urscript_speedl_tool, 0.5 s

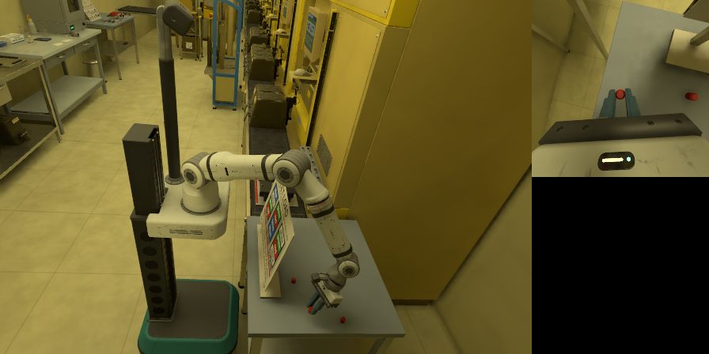R 269 981 640, -38 91 -16, -38 0 92, 16. Base. Camera 1048, 6 56 83, 99 -10 0

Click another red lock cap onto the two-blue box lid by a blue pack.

speedl(in_tool([-0.026, 0.204, -0.064, -0.11, 0.05, 0.23]), a=5)
rq_move(237)
set_base([0.000, 0.000, 0.000])
